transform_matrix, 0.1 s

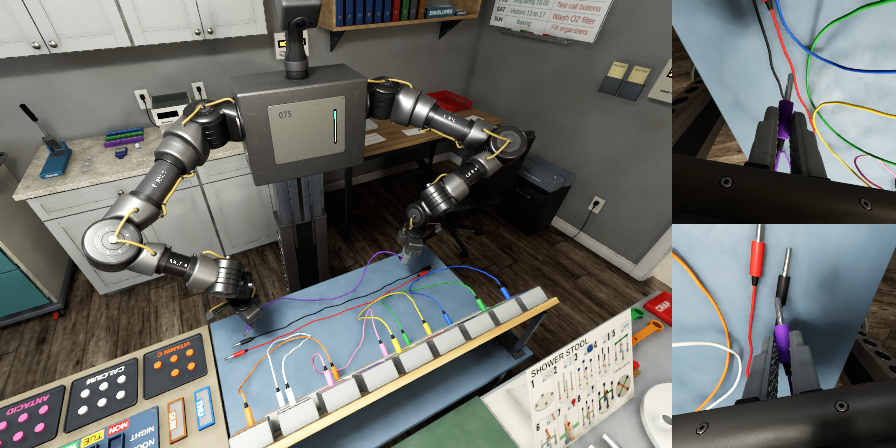R 339 -289 89, -8 2 -100, -89 -46 6, 12. L 319 258 144, -5 -12 -99, 92 -39 0, 12. Base. Camera 952 -230 944, -72 27 -64, 36 93 -1
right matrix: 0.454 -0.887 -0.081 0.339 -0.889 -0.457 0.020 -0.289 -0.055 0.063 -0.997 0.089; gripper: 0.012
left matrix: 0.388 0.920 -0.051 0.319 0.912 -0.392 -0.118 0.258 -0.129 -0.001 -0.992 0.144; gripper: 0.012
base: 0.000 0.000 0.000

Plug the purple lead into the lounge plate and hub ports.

right matrix: 0.515 -0.853 -0.080 0.353 -0.838 -0.521 0.163 -0.275 -0.180 -0.017 -0.983 0.102; gripper: 0.000
left matrix: 0.459 0.888 -0.018 0.337 0.854 -0.447 -0.266 0.213 -0.245 0.107 -0.964 0.165; gripper: 0.000
